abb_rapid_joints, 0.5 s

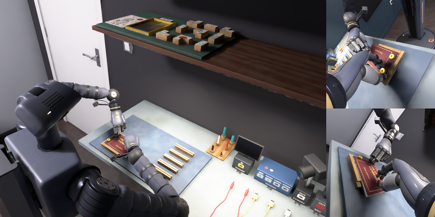R joints 51 25 -80 111 13 -33 44, 460 131 54, 29 47 -84, 43 72 55, 4, tips 15 38 123, 23 56 126, 6 56 125, -10 40 66, -22 39 59. L joints 91 55 -107 87 130 -73 -94, 480 256 53, 0 0 -100, 42 91 0, 23, tips 16 -27 125, 24 -65 125, 7 -65 126, -10 -41 62, -21 -39 58. Torso joints 656. Base. Camera -145 -678 1002, 60 56 -57, 69 -72 3
T_ROB_R: MoveAbsJ [50.7,25.1,-80.1,111.3,12.9,-33.3,44.2], vmax, fine, tool0;
T_ROB_R: g_MoveTo 3.6;
T_ROB_R: Set_thumb [14.7,37.6,123.4];
T_ROB_R: Set_index [23.5,56.1,125.5];
T_ROB_R: Set_middle [6.4,56.2,125.2];
T_ROB_R: Set_ring [-9.7,40.2,66.3];
T_ROB_R: Set_little [-21.6,39.2,59.3];
T_ROB_L: MoveAbsJ [90.9,54.9,-107.0,87.1,129.9,-72.9,-94.2], vmax, fine, tool0;
T_ROB_L: g_MoveTo 22.9;
T_ROB_L: Set_thumb [15.5,-27.5,124.9];
T_ROB_L: Set_index [23.8,-65.4,125.5];
T_ROB_L: Set_middle [6.6,-65.5,125.5];
T_ROB_L: Set_ring [-10.1,-40.7,62.3];
T_ROB_L: Set_little [-21.2,-39.0,58.1];
Set_torso [656.4];
Set_base [0.0,0.0,0.0];

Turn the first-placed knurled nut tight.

T_ROB_R: MoveAbsJ [50.3,25.0,-80.1,110.6,12.9,-33.0,43.9], vmax, fine, tool0;
T_ROB_R: g_MoveTo 12.8;
T_ROB_R: Set_thumb [13.8,28.5,126.4];
T_ROB_R: Set_index [23.6,55.9,125.3];
T_ROB_R: Set_ring [-10.2,40.2,66.1];
T_ROB_R: Set_little [-21.3,38.5,59.3];
T_ROB_L: MoveAbsJ [98.6,69.0,-117.1,108.9,107.2,-37.9,-33.5], vmax, fine, tool0;
T_ROB_L: g_MoveTo 22.4;
T_ROB_L: Set_thumb [15.4,-27.7,124.8];
T_ROB_L: Set_index [24.2,-66.2,125.4];
T_ROB_L: Set_middle [6.6,-65.1,125.5];
T_ROB_L: Set_ring [-10.0,-40.8,65.6];
T_ROB_L: Set_little [-21.0,-39.2,58.9];
Set_torso [657.6];
Set_base [-0.2,0.0,0.0];
